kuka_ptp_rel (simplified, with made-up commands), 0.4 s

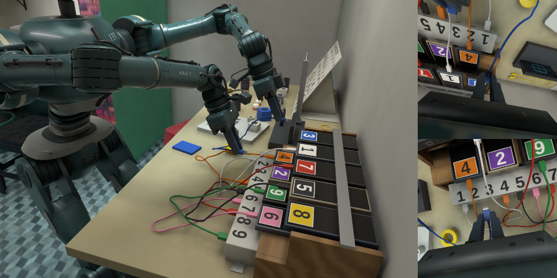R joints 98 -6 -106 79 76 -68 76, 493 132 99, 40 11 -91, 26 -97 0, 15. L joints 111 46 -111 99 79 -72 70, 561 247 173, 42 11 -90, -26 97 0, 11. Torso joints 349. Base. Camera 838 -540 503, -49 75 -45, 84 55 1

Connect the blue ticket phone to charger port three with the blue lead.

R: PTP_REL {A1 -3.64, A2 -1.33, A3 -3.21, A4 -3.38, A5 -2.33, A6 3.50, A7 -0.12}
R: GRIP(0.0)
L: PTP_REL {A1 -3.71, A2 -3.46, A3 -0.24, A4 -5.13, A5 -1.40, A6 2.81, A7 -0.39}
L: GRIP(0.5)
SET_torso({t1 0.9})
